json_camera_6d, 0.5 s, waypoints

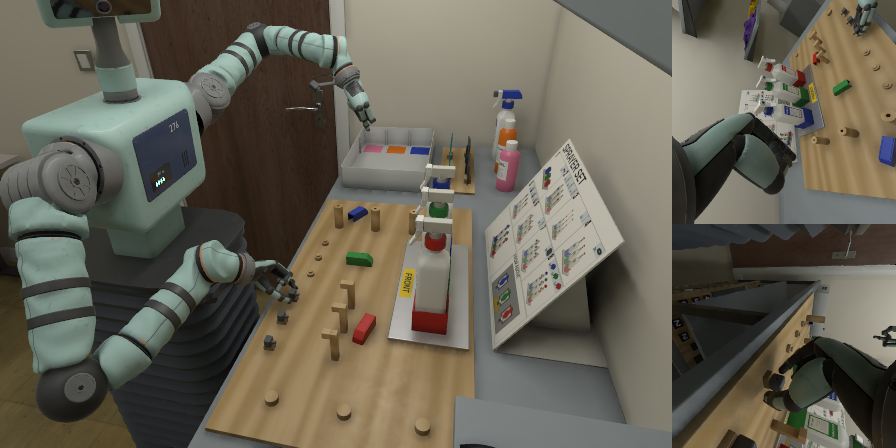R -99 147 952, 72 66 20, 24 -52 82, 17, tips 13 18 104, 13 60 105, 5 37 63. L 80 -245 1115, 37 72 59, -36 -47 81, 0, tips 18 -37 67, 14 -40 105, 5 -37 62. Base. Camera 647, -5 -85 -52
{"right": {"position": [-0.099, 0.147, 0.952], "rotation": [-0.649, 0.544, 0.532, 0.240, -0.517, 0.822], "gripper": 0.017, "thumb": [0.013, 0.018, 0.104], "index": [0.013, 0.060, 0.105], "middle": [0.005, 0.037, 0.063]}, "left": {"position": [0.080, -0.245, 1.115], "rotation": [-0.858, 0.507, -0.081, -0.355, -0.472, 0.807], "gripper": 0.000, "thumb": [0.018, -0.037, 0.067], "index": [0.014, -0.040, 0.105], "middle": [0.005, -0.037, 0.062]}, "base": [0.000, 0.000, 0.000]}

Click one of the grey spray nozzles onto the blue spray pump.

{"right": {"position": [-0.099, 0.147, 0.953], "rotation": [-0.649, 0.544, 0.532, 0.240, -0.517, 0.822], "gripper": 0.006, "thumb": [0.013, 0.027, 0.104], "index": [0.013, 0.054, 0.105], "middle": [0.005, 0.037, 0.063]}, "left": {"position": [0.080, -0.245, 1.115], "rotation": [-0.858, 0.507, -0.081, -0.355, -0.472, 0.807], "gripper": 0.000, "thumb": [0.018, -0.037, 0.067], "index": [0.014, -0.040, 0.105], "middle": [0.005, -0.037, 0.062]}, "base": [0.000, 0.000, 0.000]}
